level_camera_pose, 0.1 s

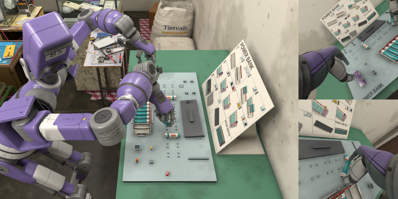R 53 844 791, -3 100 3, 68 4 -73, 39, tips 16 11 124, 15 85 126, 6 44 65, -10 41 57. L -19 800 1109, 0 100 0, -98 0 18, 23, tips 15 -20 125, 15 -73 126, 6 -44 74, -10 -40 67. Base. Camera 911, -1 68 73, 100 1 0
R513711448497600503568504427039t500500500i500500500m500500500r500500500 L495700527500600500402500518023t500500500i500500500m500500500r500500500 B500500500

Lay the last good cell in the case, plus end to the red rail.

R510711448498600505538506408024t501515498i501486499m500501498 Li500500499
